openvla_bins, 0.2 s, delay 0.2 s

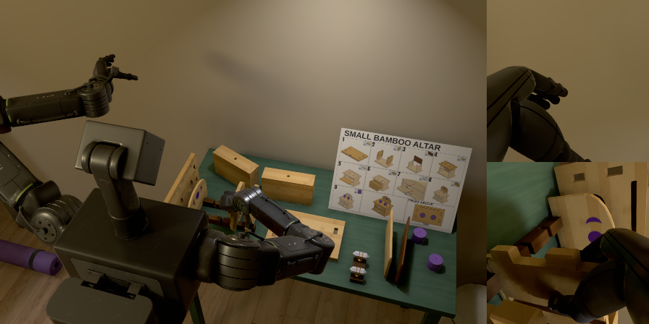R -33 155 1611, 22 18 96, -97 -6 23, 8, tips 13 26 105, 17 47 106, 3 46 105, -11 44 103, -23 43 92. L -339 -265 1319, 54 -24 81, 72 63 -29, 81, tips 13 10 103, 18 -89 104, 3 -89 105, -11 -90 102, -24 -88 86. Base. Camera 1342, -6 -71 -70

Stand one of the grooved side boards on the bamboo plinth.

128 122 122 128 128 128 0 127 128 128 128 128 128 128 128 128 128 128 128 128 128 128 128 128 128 128 128 128 255 128 128 128 128 128 128 128 128 128 128 128 128 128 128 128 128 128 128
